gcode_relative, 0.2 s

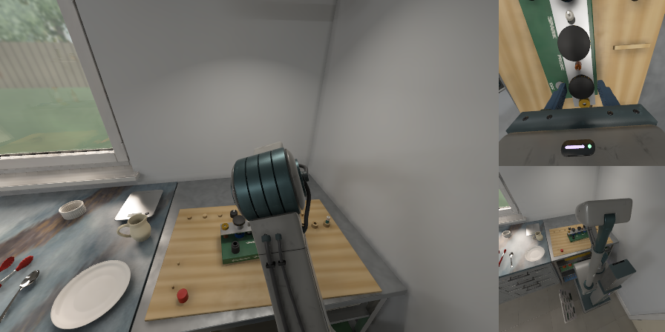R 544 -49 1022, 1 -1 -100, 100 -1 1, 59. Base. Camera 14 137 1539, 87 -13 -48, -14 -99 0

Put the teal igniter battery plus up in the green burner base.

G91 G1 X0.2 Y0.1 Z7.9
